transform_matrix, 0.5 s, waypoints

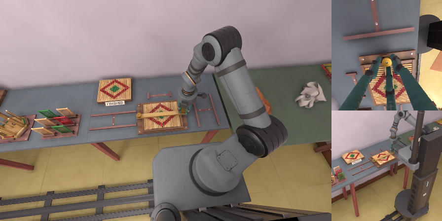R 440 4 56, 0 0 -100, -82 -58 0, 36. Base. Head -6 61. Camera 5 162 863, 48 -5 -87, -11 -99 0
matrix: 0.578 -0.816 0.003 0.440 -0.816 -0.578 0.002 0.004 0.000 -0.004 -1.000 0.056; gripper: 0.036
base: 0.000 0.000 0.000
head: -0.108 1.064

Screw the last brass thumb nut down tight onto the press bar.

matrix: 0.575 -0.818 0.003 0.440 -0.818 -0.575 0.003 0.004 0.000 -0.004 -1.000 0.056; gripper: 0.026
